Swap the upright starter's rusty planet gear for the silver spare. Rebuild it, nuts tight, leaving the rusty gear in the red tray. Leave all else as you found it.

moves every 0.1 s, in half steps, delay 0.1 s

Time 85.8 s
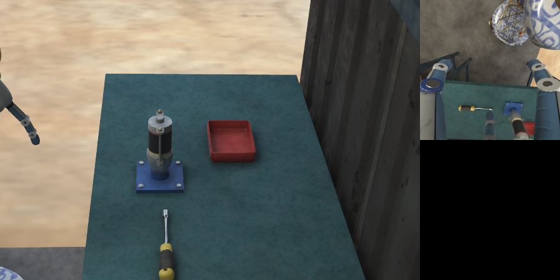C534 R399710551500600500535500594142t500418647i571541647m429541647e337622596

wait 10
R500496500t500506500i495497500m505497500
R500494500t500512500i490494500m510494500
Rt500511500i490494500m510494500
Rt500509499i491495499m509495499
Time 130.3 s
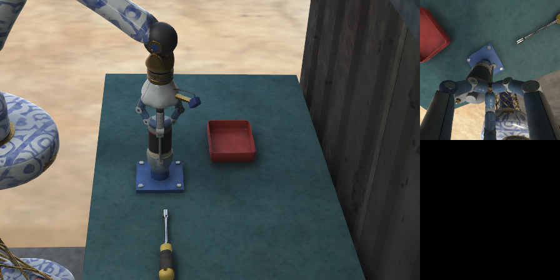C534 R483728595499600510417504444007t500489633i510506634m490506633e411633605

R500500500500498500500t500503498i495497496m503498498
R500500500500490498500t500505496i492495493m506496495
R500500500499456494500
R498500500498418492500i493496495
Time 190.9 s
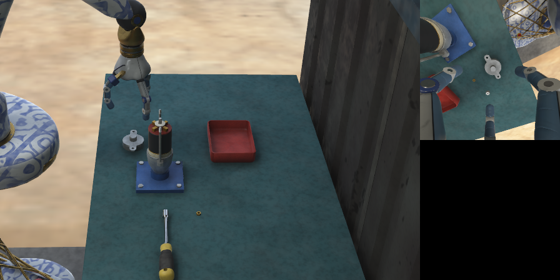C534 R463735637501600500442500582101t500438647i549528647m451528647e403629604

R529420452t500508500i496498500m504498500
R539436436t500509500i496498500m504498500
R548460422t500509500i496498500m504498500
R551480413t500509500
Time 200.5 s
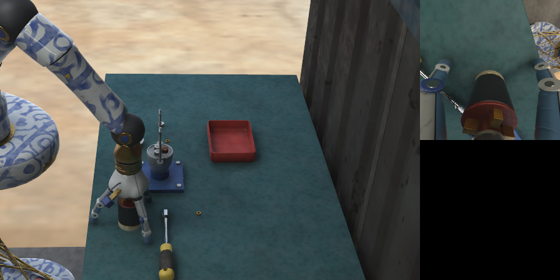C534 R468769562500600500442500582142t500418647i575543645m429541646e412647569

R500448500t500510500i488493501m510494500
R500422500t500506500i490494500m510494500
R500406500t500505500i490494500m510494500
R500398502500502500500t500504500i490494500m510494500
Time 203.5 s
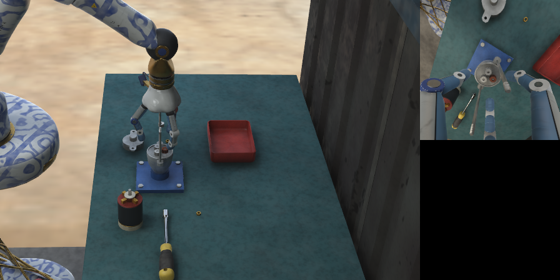C534 R483740605500600500600500509068t500452647i534520648m466519648e413635599

Ri489493499m511493499
Ri490494499m510494499
hold
hold
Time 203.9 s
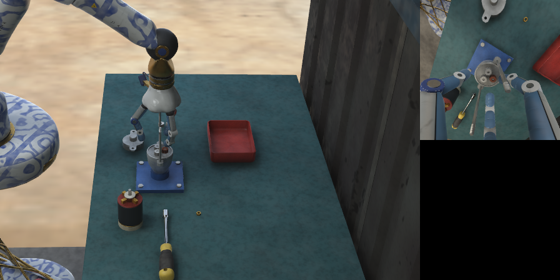C534 R483740605500600500600500509049t500452647i522513647m478512647e413635599

hold
R500510498
R500522498
R502528500
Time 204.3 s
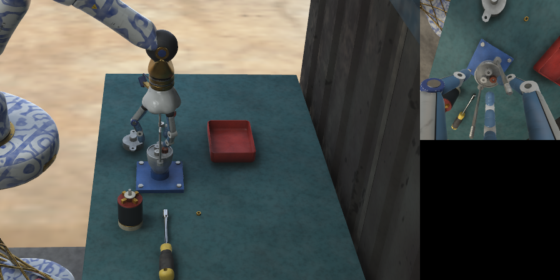C534 R483741605500600500600500509047t500452647i520512647m480511647e413635599

R500528500
R500524500
R500516500
R500508500
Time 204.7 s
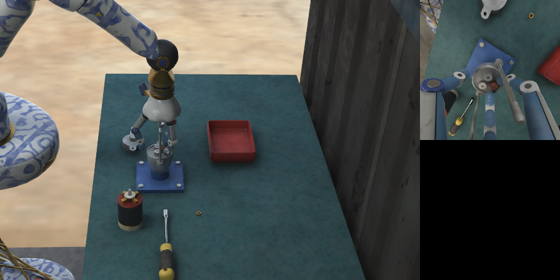C534 R483747605500600500600500509047t500452647i520512647m480511647e416637598

hold
hold
Ri496498501m504498501
hold
Ri496498501
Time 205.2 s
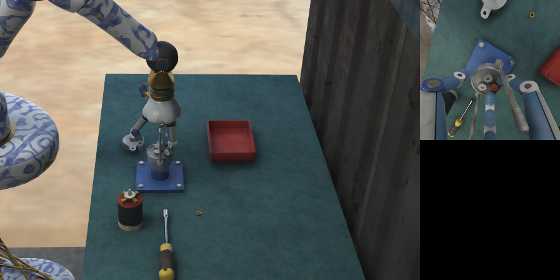C534 R483748605500600500600500509046t500452647i519511647m481511647e417638598

Ri496498501m504498501
Ri496497500m504498500
Ri495497499m505497499
Ri494496498m506497498
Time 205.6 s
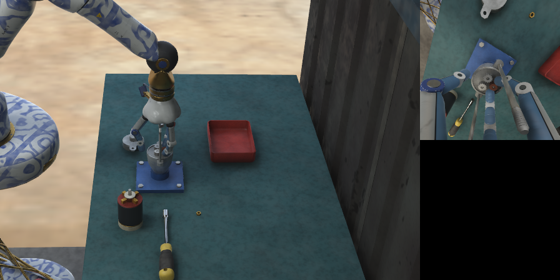C534 R483748605500600500600500509039t500452647i515509649m485509648e417638598

Ri493497498m506497499
hold
Ri494498498
hold
hold
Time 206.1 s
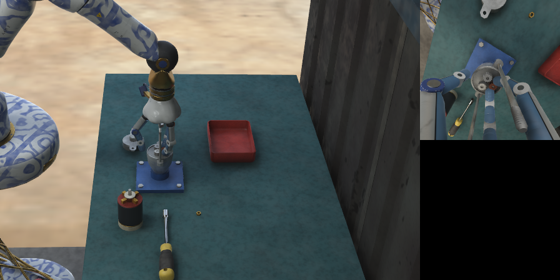C534 R483748605500600500600500509037t500452647i514507649m486507649e417638598

R498494500
R500486500
R500476500
R500464500
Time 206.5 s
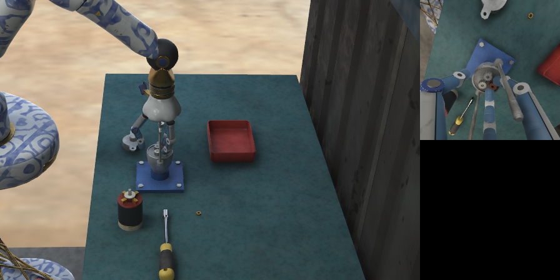C534 R483746605500600500600500509037t500452647i514507649m486507649e416637598

R500442500m506499498
R500422500
R500412500
R500414500
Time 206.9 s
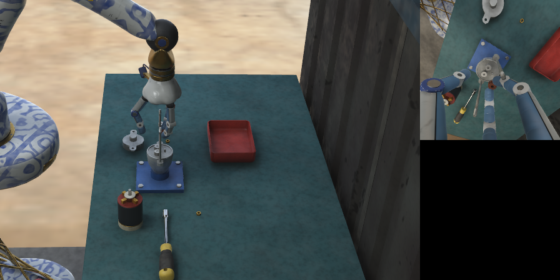C534 R483732605500600500600500509036t500452647i514506649m486507649e411634600

R500434500
R500460500
R502480500
hold
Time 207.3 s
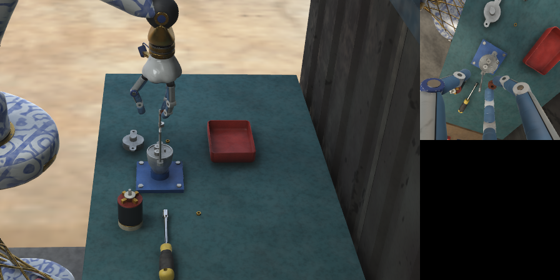C534 R483720605500600500600500509036t500452647i514506649m486507649e406631601

hold
hold
R507494507500504500500
R520486519500512500500
R544488540500524500500
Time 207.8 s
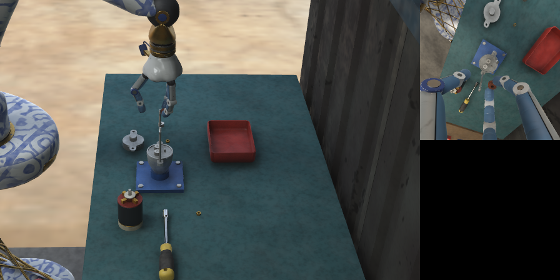C534 R484719606500600500600500507036t500452647i514506649m486507649e406631602

R566496559500536500500
R576508567500544500500
R576518567500546500500
R574534565500548498500
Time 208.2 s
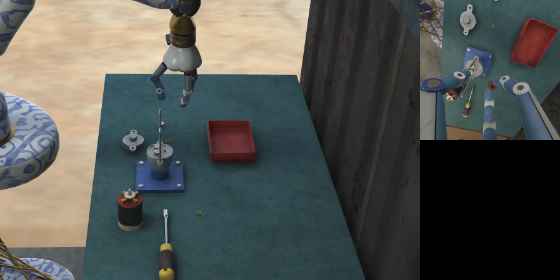C534 R497718617499600500598501483036t500452647i514506649m486507649e418637605

R569552560500550498500
R561568553500548498500
R554580549502546498500
R551586543502546498500
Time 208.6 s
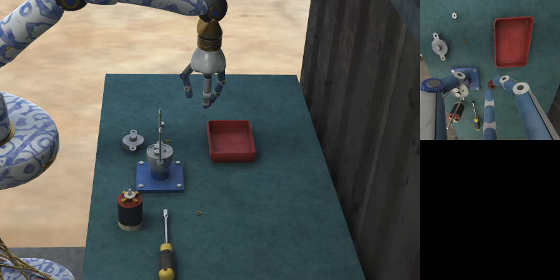C534 R510726629499600500588501453036t500452647i514506649m486507649e433651613

R548586540500544498500
R546586540500542498500
R542580537499540496500
R529564525499528496500
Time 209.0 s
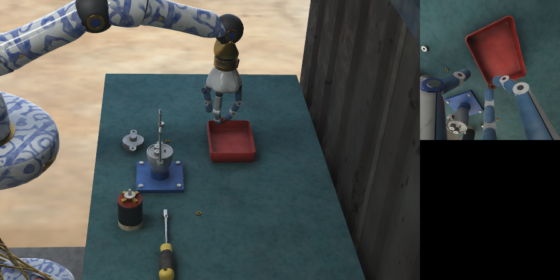C534 R521747640498600500565501424036t500452647i514506649m486507649e444668621

R517544513502516498500
R507522505
hold
hold
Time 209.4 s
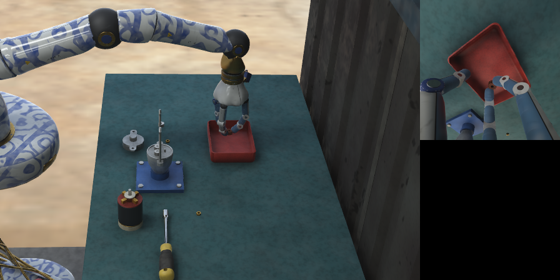C534 R526757644499600500553500415036t500452647i514506649m486507649e448678624

R500498500500500498500
hold
hold
R500512500
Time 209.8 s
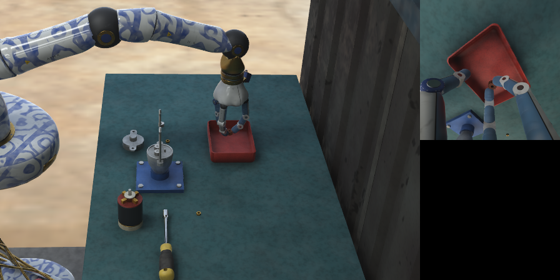C534 R526757644500600500553500415036t500452647i514506649m486507649e448677624

R500526500
R500540500
R500546500
R500538500
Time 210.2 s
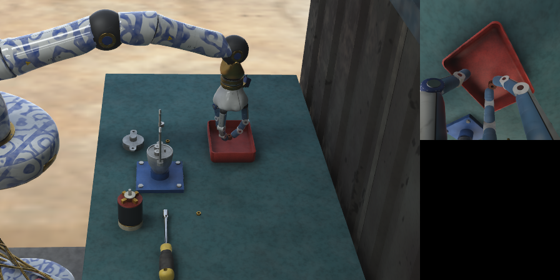C534 R526762644500600500553500415036t500452647i514506649m486507649e449680624

R500524500
hold
R500502498
hold
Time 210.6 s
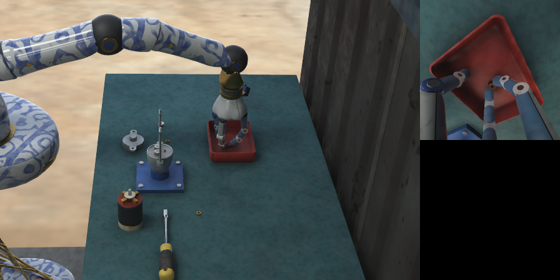C534 R526768644500600500553500415036t500452647i514506649m486506649e450682625

hold
R500500500i504502500m496502500
hold
Ri504502500
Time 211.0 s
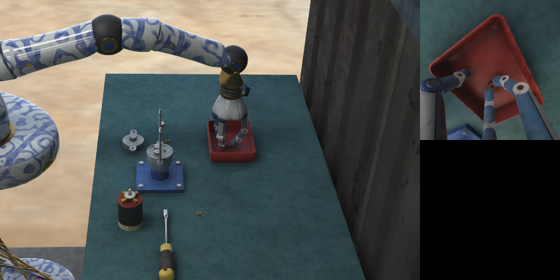C534 R526768644500600500553500415037t500452647i515507649m486507649e450682625

Ri504503500m496502500
Ri502501500m496503500
Rm496503500
Rm499501500
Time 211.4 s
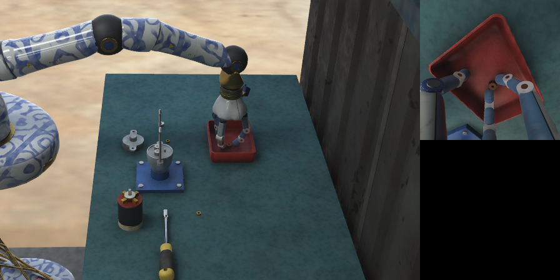C534 R526768644500600500553500415044t500452647i519509649m481509649e450682625

Rm501499501
hold
Rm502498501
Rm502498500
Rm503498500
R500500500m502498499
R500492500
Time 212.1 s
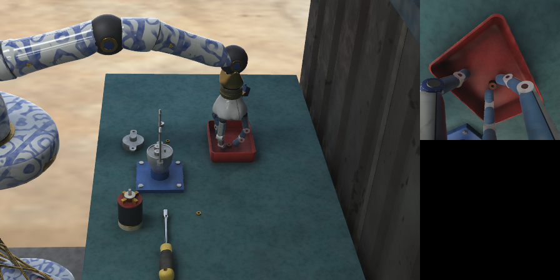C534 R526768644500600500553500415043t500452647i519509649m482509650e450682625

R500482500m499500499
R500466500i500501499m497503499
R500456500i500502499
R500462500m497504499
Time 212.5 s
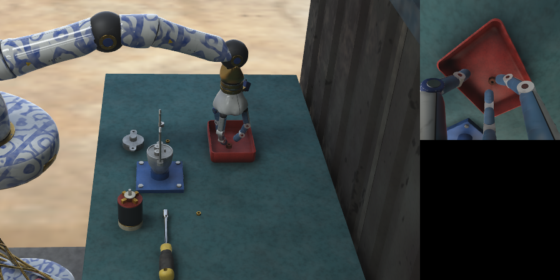C534 R526763644500600500553500415044t500452647i519509648m482509648e449680625

R498474500i501501499m499502499
R500486500
Rm500500499
hold
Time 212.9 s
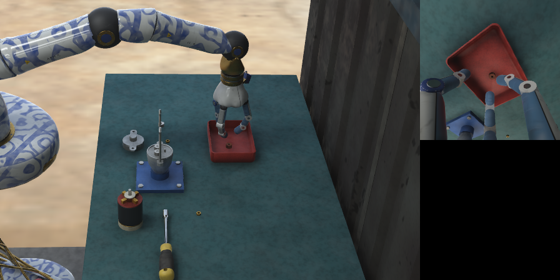C534 R526758644500600500553500415046t500452647i520511647m480511647e448678624

hold
R487500505500504500500t500503500i513508498m487508498
R472500513500508500500t500508495i511507490m489507490
R452498525500514500500t500512490i506504486m494504486
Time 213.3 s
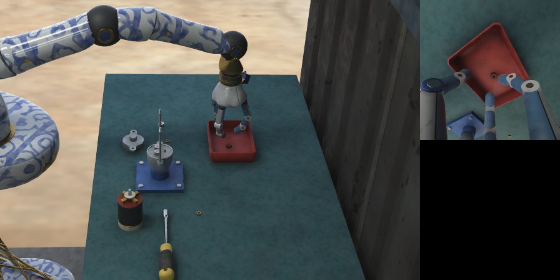C534 R524758645500600500551500414053t500454646i525514646m475514645e448676625

R433500533500520500500t500512488i499500489m501500489e465432507
R420500538500524502500t500512491i494497495m506496495
R414498541500524502500i491495498m508495498
R414498541500526502500i495497499m505497499
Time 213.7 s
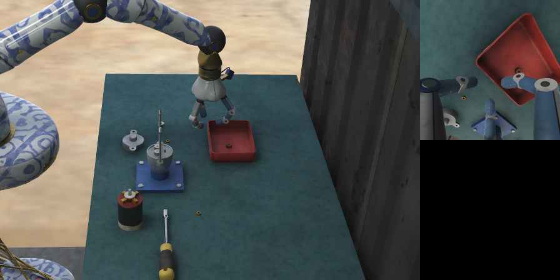C534 R509758652500600500537500407041t500470634i524514633m476514633e440662626

R414500541500526502500t500503499i495497500m504497500
R415502543500526502500t500505499
R415502543500526502500t500503500i500500499m499500500
R420510538500524502500t500504499i497498498m503499498
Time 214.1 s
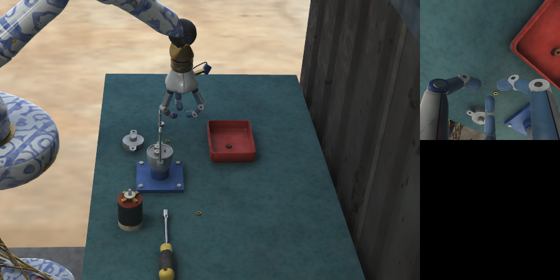C534 R490759661500600500518500402029t500476632i519511633m481511633e430651632

R431518534500520502500t500501500i499500500m501500500
R461524520t500501499i498499499m503499499
R485526507500504502500t500504498i494496497m506496497
R498518500t500501500i499499500m501500500
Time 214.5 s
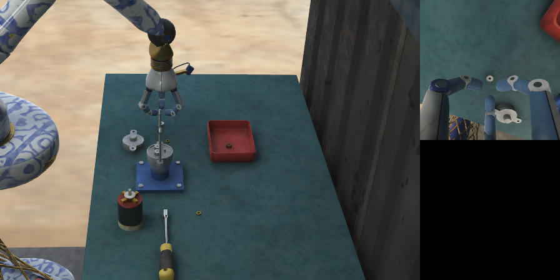C534 R478762666500600500507500400027t500477632i517510632m482510632e424646636

R500506500500500500500t500503500i497498499m503498499
Rt500499501i504502502m497502502
Rt500499501
R500502500t500501501i501501502m499500502
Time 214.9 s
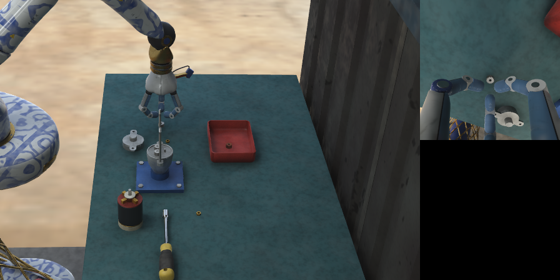C534 R478764666500600500506500400022t500480632i516509631m484509631e424647637

R500516500t500502500i498499500m502499500
R502530500t500502500i499499500m501499500
R502534500t500503499i497498498m503498498
R500528500t500500501i500500501m500500501
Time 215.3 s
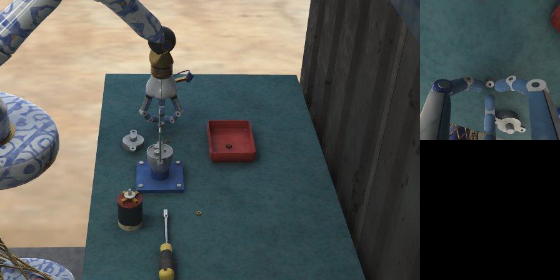C534 R478769666500600500506500400021t500481632i516509632m484509632e426649638

R498514500
Ri501501501m499501501
R500500500
hold
Rt500503500i497499500m503498500
Rt500506499i496498500m504497500
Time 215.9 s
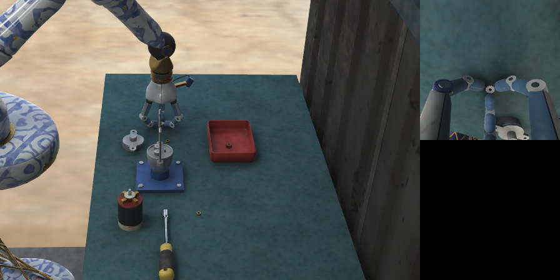C534 R478772666500600500506500400021t500481633i516509633m484509633e427651638

Ri496497500m504497500
Rt500505500i496497500m505497500
Rt500504500i496497500m505498500
Rt500500499i498499498m502499498
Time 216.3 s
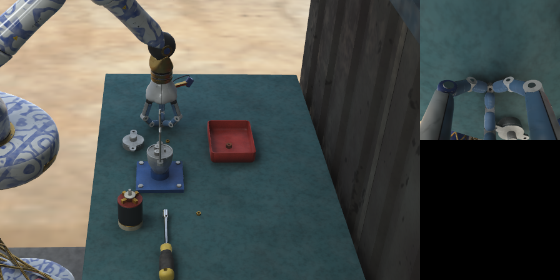C534 R478772666500600500506500400011t500487633i512507633m488506633e427651638

Rt500502497i495497496m505497495
hold
Ri495498497
Rt500503498i495498496
Rt500504498i494497496m506497496
Ri493497495m507497495
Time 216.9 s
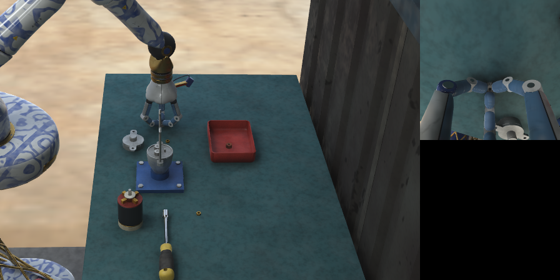C534 R478771666500600500506500400010t500487632i512506632m489506632e427651638

hold
R500498500t500505496i492496494m508496494
R500488500
R500472498
R499444494
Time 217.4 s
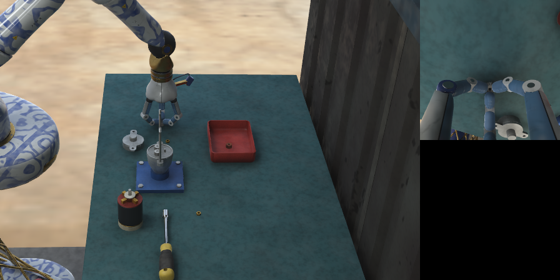C534 R478771666500600500506500400010t500487632i512506632m489506632e427650638

R502420487500504500500
R502410469500510500500
R505410450498514500500
R506412438498516502500
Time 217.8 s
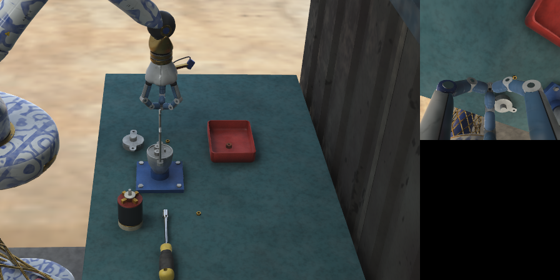C534 R479753662501600500501500400010t500487631i512506632m489506632e420643634

R508412433500518502500
R507416431500520502500
R507418429498520500500
R508422425498520500500
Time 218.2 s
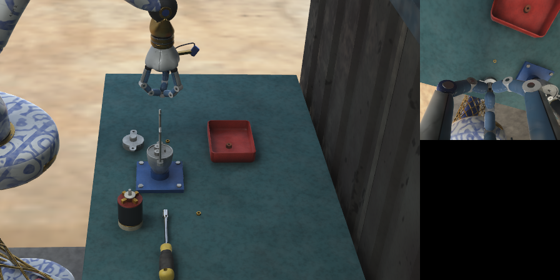C534 R480734647500600501487501401010t500487631i512506632m489506632e412635626

R509430417498522502500
R511448406498522502500
R511462400500520500500t500505497i491496494m508495494
R511480398500520500500
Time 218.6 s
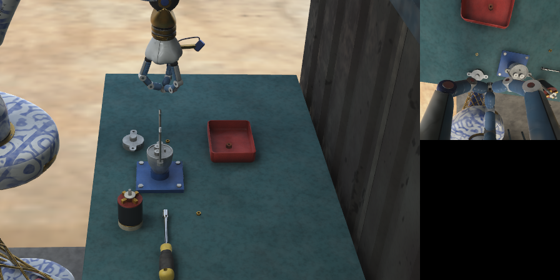C534 R483721629500600500472500404010t500487631i512506632m489506632e406631620

R511498396498520500500
R512528412498516500500
R508556435500512500500
R503582465
